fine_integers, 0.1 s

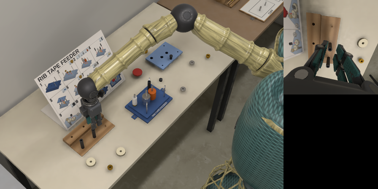R 770 246 121, -1 0 -100, -92 39 0, 26. Base. Camera 154 985 1486, 28 -56 -78, -89 -46 0
77014,24560,12139,17249,-26185,-3,2583,0,0,0

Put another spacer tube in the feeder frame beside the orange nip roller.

77378,25635,10813,17295,-26281,-1,2582,5,3,2
